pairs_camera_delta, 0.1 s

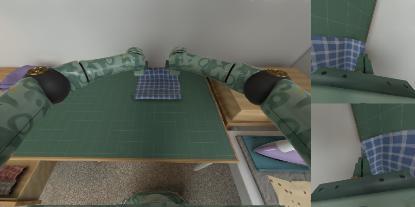R 94 -212 671, 1 -16 99, -1 99 16, 2. L -80 -210 671, 1 -16 99, 1 -99 -16, 2. Base. Head 0 52. Camera 1284, 0 -62 -78

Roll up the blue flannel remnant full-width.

R: position x=+1 y=+10 z=+23 rotation rx=-1.1 ry=+0.0 rz=-0.1 grip=-1 | L: position x=-1 y=+9 z=+23 rotation rx=-0.9 ry=+0.1 rz=-0.1 grip=-1 | head pan=+0.0 tilt=+0.1
